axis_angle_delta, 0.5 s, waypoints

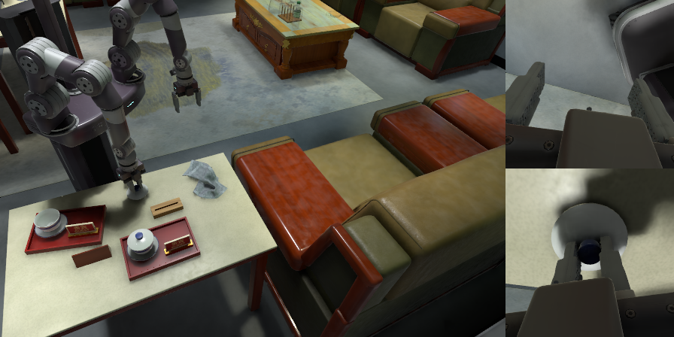R 283 -132 659, -1 0 -100, -31 -95 0, 24. L 296 262 825, 1 0 -100, -53 -85 0, 94. Base. Camera 1052 -754 1692, -27 65 -71, 90 43 5

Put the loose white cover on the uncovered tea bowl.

right position: -2.6 -16.4 8.2; rotation: 0.74 -0.65 0.19 0.3; gripper: 1.4
left position: 0.0 -0.1 0.0
base: 0.0 0.0 0.0
